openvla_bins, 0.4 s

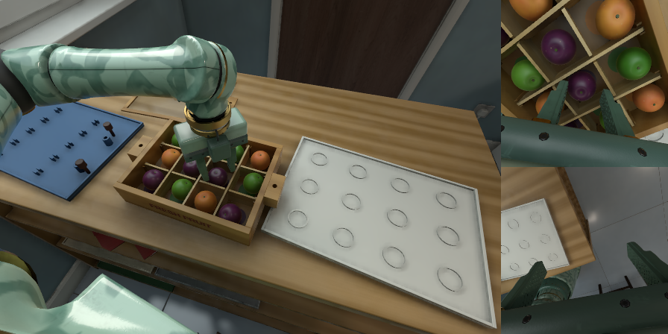R 530 -22 192, 0 61 79, 90 35 -27, 110. L -64 4 481, 0 61 79, 91 -33 26, 45. Base. Head 26 52. Camera 442, 0 -61 -79

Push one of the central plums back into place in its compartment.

128 128 128 128 128 128 255 128 129 130 129 128 127 103 128 128 128 128 128
